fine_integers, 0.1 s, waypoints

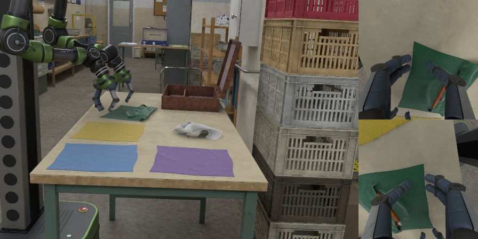R 319 -88 890, 1 0 -100, -96 29 -1, 28, tips 0 -23 146, 12 22 147, -12 22 147. L 361 121 891, 0 0 -100, 100 0 0, 29, tips 0 24 146, 12 -22 147, -12 -23 147. Base. Camera 666 -1804 1286, -1 97 -25, 100 2 5
31929,-8836,89017,-18731,25154,-51,2792,0,-2307,14579,1152,2192,14659,-1152,2198,14673,36070,12147,89069,22131,22239,27,2918,0,2381,14574,1151,-2223,14698,-1152,-2270,14670,0,0,0

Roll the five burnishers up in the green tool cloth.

31910,-8829,87882,-18549,25179,-180,2893,0,-2264,14573,1152,2180,14665,-1151,2278,14671,36089,12154,87926,22251,22157,21,2868,0,2261,14564,1151,-2260,14697,-1152,-2280,14665,10,25,-3
